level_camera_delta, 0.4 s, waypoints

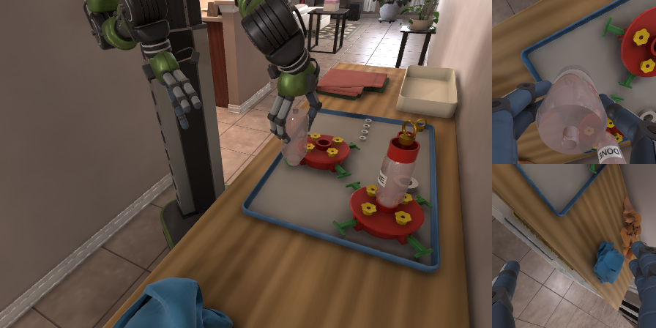R -146 281 605, 39 76 -52, 32 -64 -70, 126, tips 0 -75 146, 12 74 147, -12 74 147. L 95 318 579, 0 100 0, 84 0 55, 49, tips 0 33 145, 12 -33 147, -12 -33 147. Base. Camera 510, -3 57 82, 100 5 0

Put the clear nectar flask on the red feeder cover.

R501500501i500500500m500500500 L501500500500500500485t500483496i500516497m500516497 B441578547
